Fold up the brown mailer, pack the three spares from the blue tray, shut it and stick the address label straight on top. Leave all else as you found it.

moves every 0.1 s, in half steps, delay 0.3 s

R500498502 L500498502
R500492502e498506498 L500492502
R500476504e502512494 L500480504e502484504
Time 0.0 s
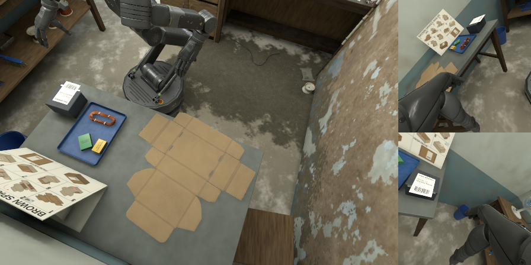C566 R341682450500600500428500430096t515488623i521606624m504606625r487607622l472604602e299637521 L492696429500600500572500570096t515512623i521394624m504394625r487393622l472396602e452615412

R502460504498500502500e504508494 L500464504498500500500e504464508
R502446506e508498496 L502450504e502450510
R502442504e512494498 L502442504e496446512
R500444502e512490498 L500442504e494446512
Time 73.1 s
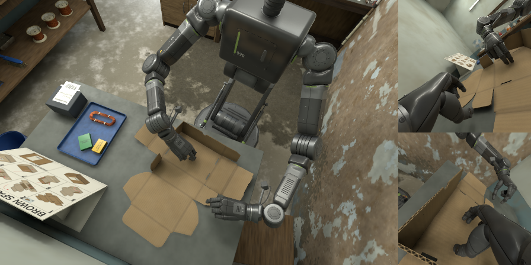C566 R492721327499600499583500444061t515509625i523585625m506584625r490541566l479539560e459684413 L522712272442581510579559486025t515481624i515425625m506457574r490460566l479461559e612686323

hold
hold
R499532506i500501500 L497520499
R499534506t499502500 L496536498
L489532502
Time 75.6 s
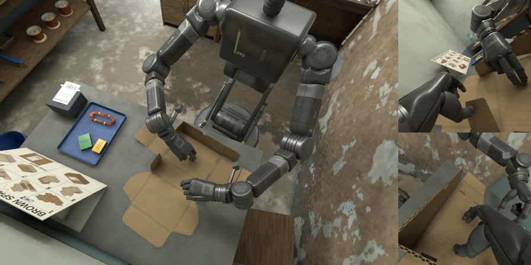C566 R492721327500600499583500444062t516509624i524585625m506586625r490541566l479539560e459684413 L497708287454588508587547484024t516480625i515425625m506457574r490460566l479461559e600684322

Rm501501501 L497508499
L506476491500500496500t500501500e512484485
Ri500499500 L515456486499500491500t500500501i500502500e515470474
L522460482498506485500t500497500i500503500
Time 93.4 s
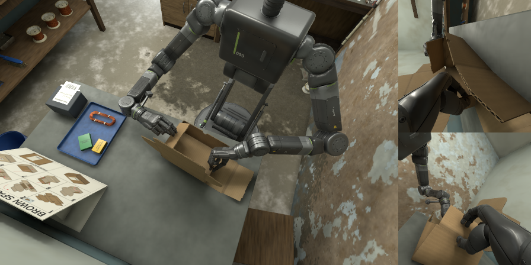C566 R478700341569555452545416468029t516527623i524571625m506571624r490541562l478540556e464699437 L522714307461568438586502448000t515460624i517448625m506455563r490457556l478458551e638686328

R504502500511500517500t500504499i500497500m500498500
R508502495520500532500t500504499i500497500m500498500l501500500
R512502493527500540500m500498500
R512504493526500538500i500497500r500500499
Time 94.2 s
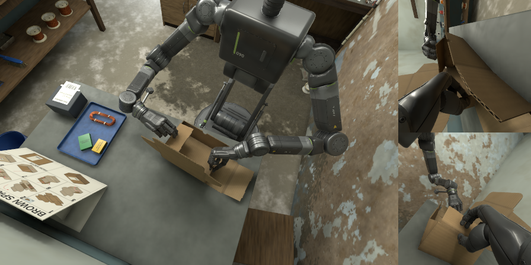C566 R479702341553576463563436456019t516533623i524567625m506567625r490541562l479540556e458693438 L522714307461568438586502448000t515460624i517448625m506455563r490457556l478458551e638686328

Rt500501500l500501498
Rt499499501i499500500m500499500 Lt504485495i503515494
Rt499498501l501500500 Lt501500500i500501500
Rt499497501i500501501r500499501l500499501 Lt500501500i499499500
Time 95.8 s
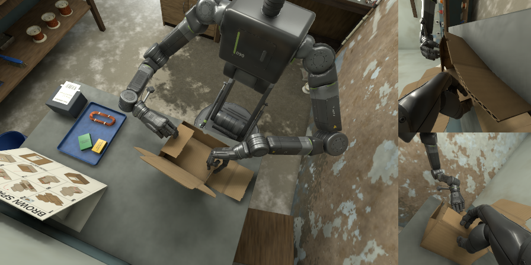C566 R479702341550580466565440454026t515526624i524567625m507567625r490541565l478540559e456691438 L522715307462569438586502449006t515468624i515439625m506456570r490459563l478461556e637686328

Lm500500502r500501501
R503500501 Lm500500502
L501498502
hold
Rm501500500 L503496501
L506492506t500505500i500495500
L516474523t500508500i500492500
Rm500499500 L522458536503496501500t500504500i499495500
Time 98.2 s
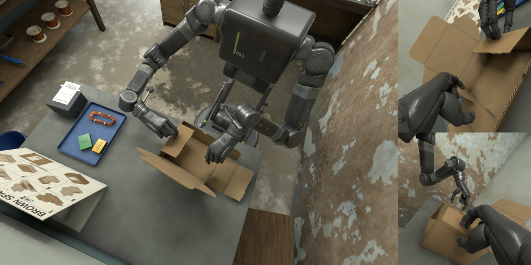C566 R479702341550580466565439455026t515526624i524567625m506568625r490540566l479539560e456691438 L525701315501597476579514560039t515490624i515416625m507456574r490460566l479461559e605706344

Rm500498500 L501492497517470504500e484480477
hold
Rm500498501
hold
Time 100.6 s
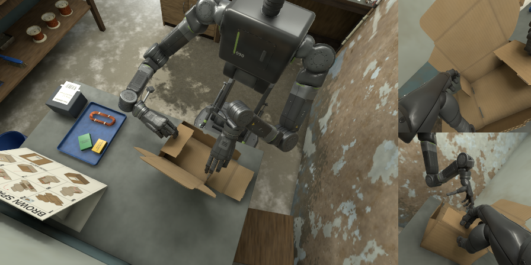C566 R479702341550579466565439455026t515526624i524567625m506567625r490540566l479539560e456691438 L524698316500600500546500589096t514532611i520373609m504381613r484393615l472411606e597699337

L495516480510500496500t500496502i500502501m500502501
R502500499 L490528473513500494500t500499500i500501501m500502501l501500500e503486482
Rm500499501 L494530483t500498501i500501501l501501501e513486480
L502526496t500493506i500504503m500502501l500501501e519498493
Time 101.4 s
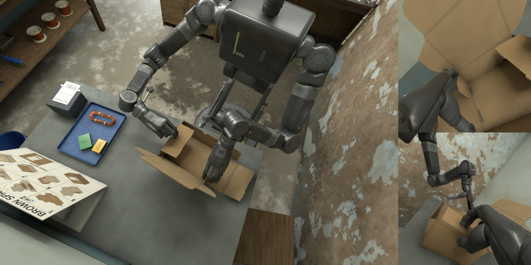C566 R479702341550579466565439455026t515526624i524567625m506568626r490540566l479539560e456691438 L523704312503600506546493589096t515532609i521373609m504372609r487372607l470378587e599698335

Rm500498499 L512506516m500503503
L512508516
L512508516m500507504
L508510514500496500500m500508504
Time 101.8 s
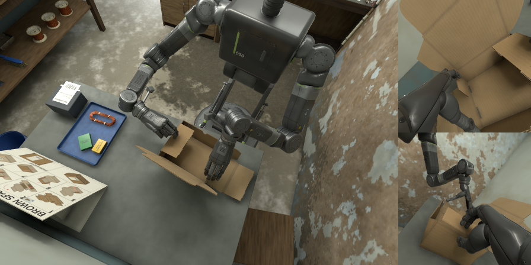C566 R478702341550579466565439455026t515526624i524567625m506568626r490540566l479539560e456691438 L524705315503600505546494589096t515522616i521379613m504370609r487372607l470379588e600699336

L500516512492488503500m500509505
L492520510487478506500m500510505
L485518510487474506500m500510505
L484516508490472504500m500510505
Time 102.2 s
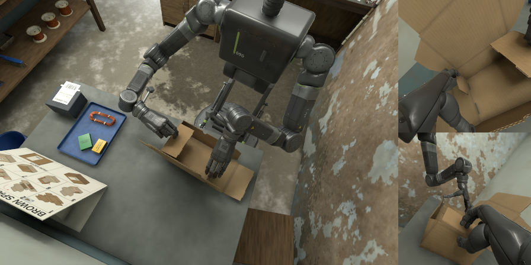C566 R479702341550579466565439455026t515526624i524567625m506567625r490540566l479539560e456691438 L526705317502600504545496589096t515533609i521373610m504368609r487372607l470379588e602700337

L483514506494472501500m500504502r500504503l501501501
Rm501499500 L486512504497476499500t502495504i500502501m500502501r500506504l501503503
Ll501502502
Lt503495504i500502502
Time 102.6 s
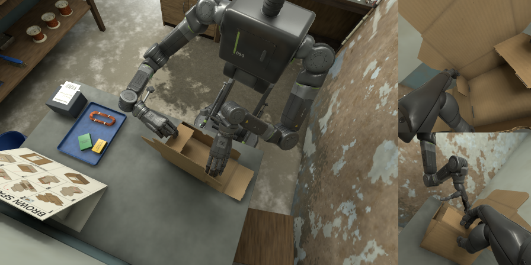C566 R479702341550580466565439455026t515526624i524567625m506567625r490540566l479539560e456691438 L523708318497600493530507595096t513535607i521373609m504372611r487372607l470379588e599702340

L502508499500498500500t502496503r500501501l500499499
hold
Rm499499499 L503506501t501499501
L504508502t502500500i500499499m499504502
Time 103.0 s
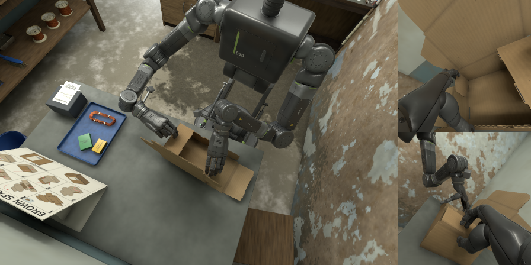C566 R478702341550579466565439455026t515526624i524567625m507567625r490540566l479539560e456691438 L521708319498600491520509598096t514532610i521375611m505370609r487377611l472383592e595703342

L505508504
Rm500499500 L505508504t501500499m499504502
hold
Rm500499501
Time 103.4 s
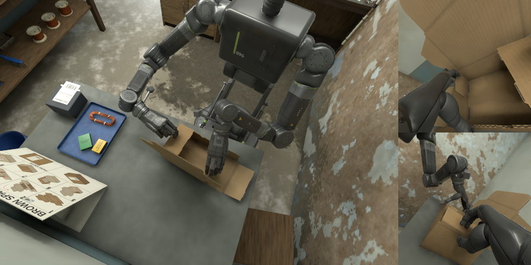C566 R479702341550580466565439455026t515526624i524567625m506567625r490540566l479539560e456691438 L521708319498600491520510598096t514532610i521375611m505369609r488378612l472383592e595703342

Lt501498502i500501500
Lt501495503i500502501m500506503
Lt501496503
L506506501
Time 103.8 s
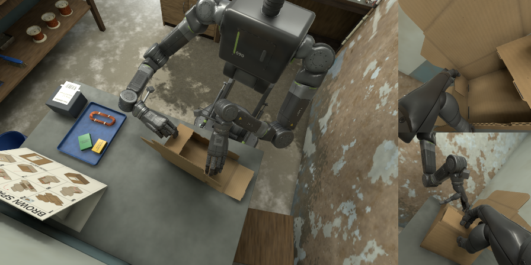C566 R479702341550580466565439455026t515526624i524567625m506567625r490540566l479539560e456691438 L521709319498599490520510597096t514533609i521375611m504368608r488378612l472383592e595703343

L507506503
hold
L504506502
Li500499500
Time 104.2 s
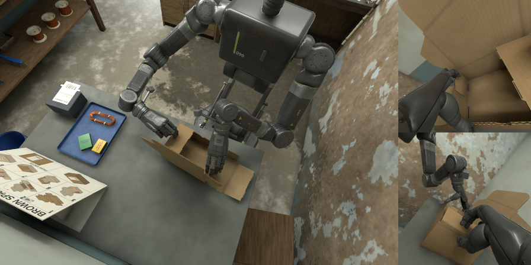C566 R478702341550580466565439455026t515526624i524567625m506567625r490540566l479539560e456691438 L521709320498599490520510598096t515531611i521376611m505369608r488378612l472383592e595703343

Lt501500500m499505503
Lt500501499
R503500498501500502500 Li500499499
R506504499506500510500 Lt500501499
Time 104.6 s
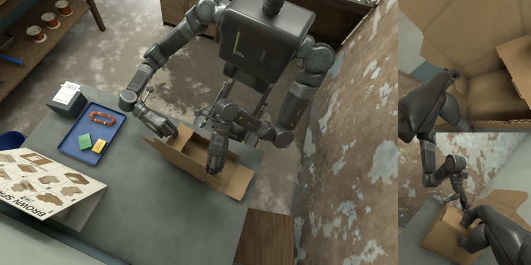C566 R478702341550579466565439455026t515526624i524567625m506567625r490540566l479539560e456691438 L521709320498599490520510598096t515530611i521376611m505368608r488378612l472383592e595703343

R511508498515502521500
R515512498521502530500 Lt500499500
R514514496522500531500 Lt500498502i500502501m499506504
R513520494522500531500m499500500 Lt500497503
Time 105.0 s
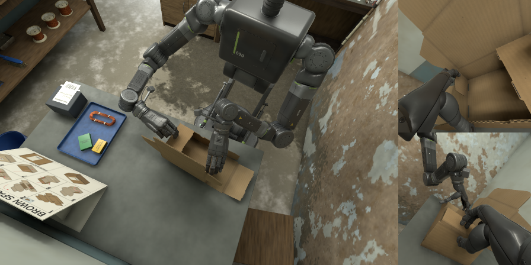C566 R479703341546582468568443453026t515526624i524567625m506567625r490540566l479539560e455691438 L521709320498599490520510598096t515531610i521375611m505368608r488378612l472383592e595703343

R510526494521500530500t500501500i500498500m500499500
R505528497515500521500t500502500
R501522502509500511500t501507499i500496499m500496499r500501499l500501498 Lr500501501
R501518502503496505500m500496499r500501498 Lt500501499
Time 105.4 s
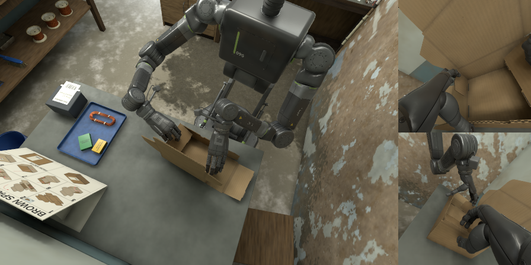C566 R480706340527594481577467446026t515526624i524567625m506568625r490540566l479539560e452686435 L521709320498599490520511597096t515530612i521376611m504368608r488378612l472383592e595703343

R501512502501492502500t501506499i499496499m500495499r500500497 Li500499500
Rt500505499i499496499m500495499r500500498l500500498 Lt500502498
R500504500t500506499r500500498 Lm500506503
Rt500507498i500495499m500495498 Li500499499
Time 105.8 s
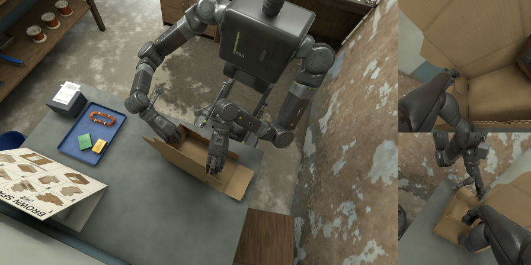C566 R480711341520597486580475446019t515531624i524565625m506566625r490541564l479540558e452685433 L521709320498599490519511597096t515530612i521376611m504368608r488379613l472383592e595703343

Rt500508498i500494499m500494498r500501498l501500499
Rt500509498m500493498 Lt500501500
Rt500510497i499493498l500500499 Lt500499501
Rt500511497m500493498r500500499 Li500501501
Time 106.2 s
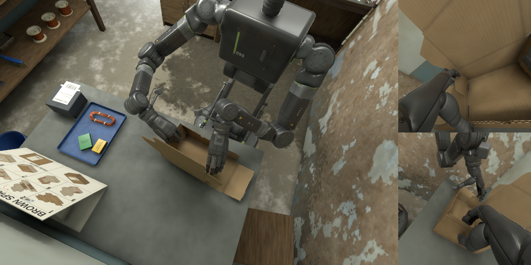C566 R480711341521597487581475447017t515532623i524564625m506565625r490541562l478540557e452685432 L521709320498599490520511597096t515532610i521375611m504368608r488379613l472383592e595703343

Lr500493494l498495494
Rt501513496i499492498m499492497r500500499l501501499 Lr500498498l500499499
R501506502 Lt500501500r500501501l500501501
R503510501t501515495i499491498m499491497 Lt500501499i500499499
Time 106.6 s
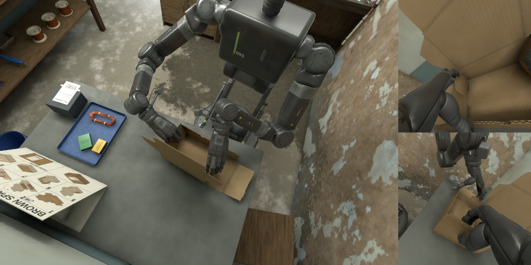C566 R480711341521597487581475447016t515533623i524563625m506564625r490541561l478540555e452685432 L521709320498599490519511598096t515531611i521375611m504368608r488379613l472383592e595703343

R503516501 Lm500505503r500496497l499495495
R504520500t501516494i498490497m500490496r500501499l500500499 Lt500502498i500498498
R504524500t500510497i499494498m500494498r500500499 Lm499506504l499496495
R504526500t500502500i500499500m500499500r500499500l500500501 Lm499507504l499498497
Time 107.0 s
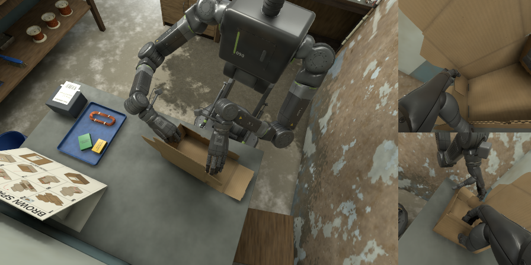C566 R480711341521597486581475447014t515533623i524563625m506563625r490541560l479541555e452685432 L521709320498599490519511598096t515532610i521375611m504368608r488378612l472383593e595703343

Rt500499500i500502500m500501500r500499501l500500501 Lm499509504
R499500498500500500500t500499500i500502500m500502500 L501500497500500500500m499510505
R499498498t500499500i500503500m500503500 Lm499510505
Rt500499500 Lm499510505
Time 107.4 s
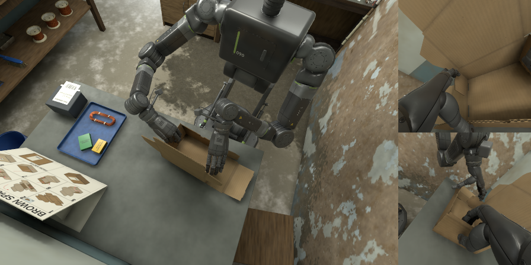C566 R480712340520597485581475447016t515532624i524563625m506563625r490542559l478541554e452685432 L521709320498599490520511597096t515533609i521374609m505368608r488372608l471380589e595703343

hold
hold
Rm499500500
hold
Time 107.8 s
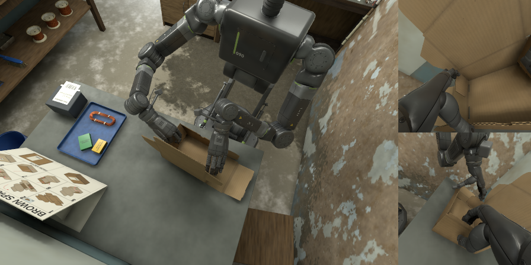C566 R480711340520597485581475447022t515530624i524567625m506567625r490541560l478541555e452685432 L521709320497599488520512597096t515534609i521373609m504372611r488372608l471380589e595703343

R504508500502500499500
R507524500504500500500r500500501
R508532502
R507532503
Rt500502499i500499499 Lm500505502
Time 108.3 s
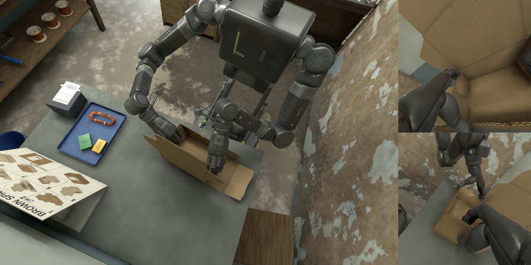C566 R480711340520597485581475447023t515529624i524567625m505568625r490541559l478541555e452685432 L521709320497599488520512597096t515534609i521373609m504374611r488372608l471380589e595703343

Rm501499500 Lm500504502
R505524504t500498500r500498509l501498505
R506512506t501510498i499495499m501495498r500498508l501499504
R505504504507498496500t502523493i498489497m500490496r500499505l501500501
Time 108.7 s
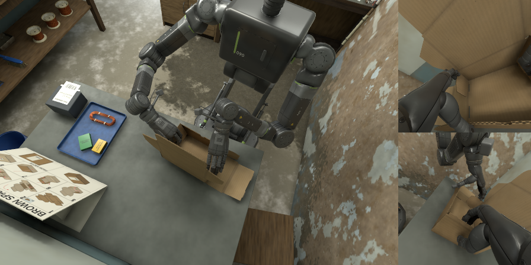C566 R480712340519597484581475447024t515528624i524566625m505568625r490542557l478541555e452685432 L521709320497599488520512597096t515534609i521373609m504374611r488372608l471380589e596703343

R505500504504498495500t504532487i498484495m500485493r500501500l501500497 Lm501503502
R504498502501500494500m499488495r500501498l501500497
Rt504530487i498487496m499489496l500500498
R501498502496500490500i498487496m499489496r499501498l500500498 Lm501502502
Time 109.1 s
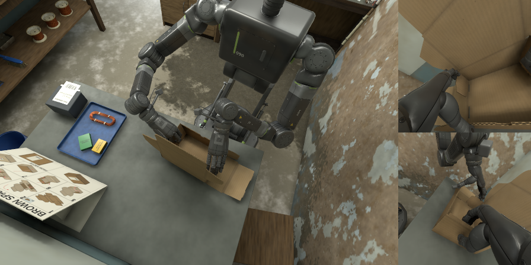C566 R480711340520597486581476447016t515532623i523562624m506563623r490541561l479540558e452685432 L521709320497599488519512597096t515534609i521373609m503374611r488372608l471380589e595703343

R499498503489500479500r499501498l500500498
R498498501487500475500r500501498l500501498
Rm500488494r500500498l500501498
R502502499500500500500 Lm500503501
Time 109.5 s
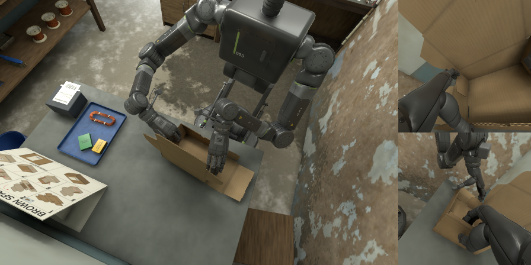C566 R480711341524596484580471448013t515534623i523562624m505562624r490543559l479540555e452686432 L521709320497599488519512597096t515534609i521373609m504373611r488372608l471379589e595703343

R503508498510500515500
R505514497515502521500i498485494r500500498l500501499
R505518497513502518500
R503522498509500511500
